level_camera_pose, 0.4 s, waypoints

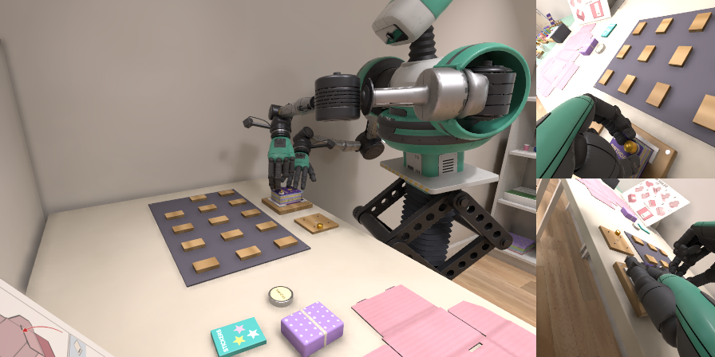R 109 361 978, -6 96 -28, -19 -29 -94, 28, tips 55 104 74, 27 141 100, 4 153 102, -18 144 98, -40 124 84. L 19 298 881, -1 100 -2, 3 2 100, 19, tips 15 -30 124, 23 -63 125, 6 -64 125, -10 -40 66, -21 -39 60. Base. Camera 362, 0 31 95, 100 1 0
R527590495494596472481471406028t500500500i500500500m500500500r500500500l500500500 L505575470499600498503502600019t500500500i500500500m500500500r500500500l500500500 B500500500

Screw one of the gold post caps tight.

R528592495496597476481476405013i500502497m501481517r500501497 L505575470499600498503502600014t500497500i500501500m500503500r500501500
